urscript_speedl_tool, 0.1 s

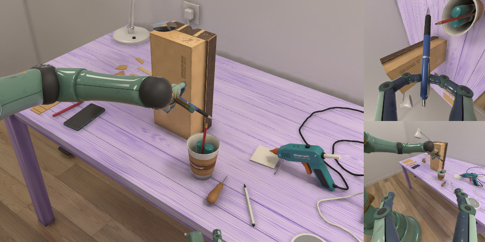R -3 415 295, -21 34 92, 98 1 22, 83, tips 0 -50 96, 0 49 97. L -7 541 796, 26 59 77, -55 74 -38, 6, tips 0 9 84, 0 -7 84. Camera 810, 0 61 79, 100 0 0

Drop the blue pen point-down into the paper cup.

speedl(in_tool([0.000, 0.000, 0.000, 0.00, 0.00, 0.00]), a=5) # right
rq_move(0) # right
set_thumb([0.000, 0.000, 0.000]) # right
set_index([0.000, 0.000, 0.000]) # right
speedl(in_tool([0.021, 0.004, 0.010, 0.41, 0.14, 1.42]), a=5) # left
rq_move(255) # left
set_thumb([0.000, 0.000, 0.000]) # left
set_index([0.000, 0.000, 0.000]) # left
